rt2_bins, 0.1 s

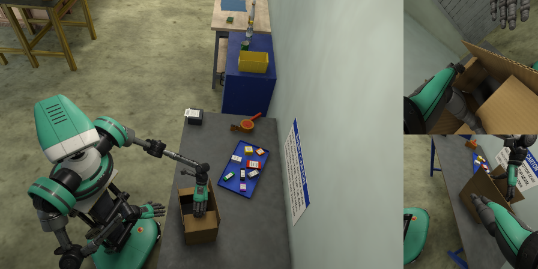R 333 -19 1049, -8 -10 -99, 47 87 -13, 30, tips 55 104 75, 26 144 97, 5 153 102, -17 142 101, -40 123 85. L 538 185 1012, 1 -2 -100, -32 95 -2, 96, tips 16 37 105, 19 -129 108, 4 -130 108, -13 -131 105, -30 -124 85. Base. Camera 819 -486 2457, -24 60 -76, 91 41 3

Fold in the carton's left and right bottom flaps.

0 128 128 128 128 128 128 176 128 128 128 128 128 128 128 128 128 128 128 128 128 128 128 126 128 128 128 128 123 0 128 128 128 129 127 126 128 128 128 128 128 128 128 128 128 128 128 128
